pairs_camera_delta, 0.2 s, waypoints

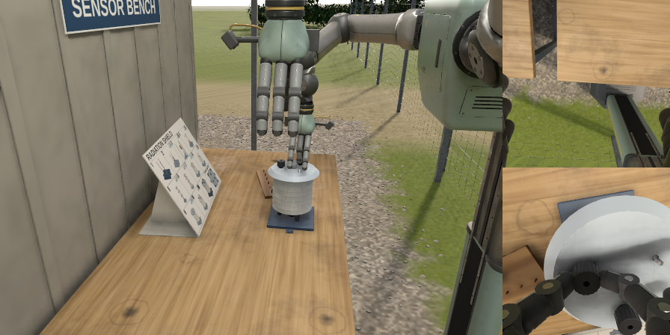R 159 -33 1287, -3 94 34, -24 33 -91, 17, tips 0 -18 144, 23 79 145, 0 16 146, -23 78 145. L 51 -90 658, 0 93 38, 16 -38 91, 126, tips 0 76 145, 23 -74 147, 0 -74 147, -23 -74 147. Base. Camera 660, 0 -93 -38

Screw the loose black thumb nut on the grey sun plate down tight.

R: position x=+2 y=-1 z=-2 rotation rx=+0.0 ry=+8.8 rz=+3.5 grip=-15 thumb thumb_x=+0 thumb_y=+34 thumb_z=-20 index index_x=+0 index_y=-2 index_z=+1 middle middle_x=+0 middle_y=-47 middle_z=-34 ring ring_x=+0 ring_y=+0 ring_z=+0 | L: position x=+1 y=+0 z=+0 rotation rx=+0.0 ry=+0.0 rz=+0.1 | base forward=+0 left=+0 turn_left=+0.0
